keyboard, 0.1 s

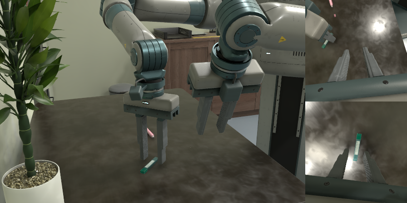R -10 386 702, 1 100 0, -87 0 48, 39. L 120 274 625, -8 89 45, 99 0 17, 36. Camera 408, -1 32 95, 100 3 0

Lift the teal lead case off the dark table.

R> f1
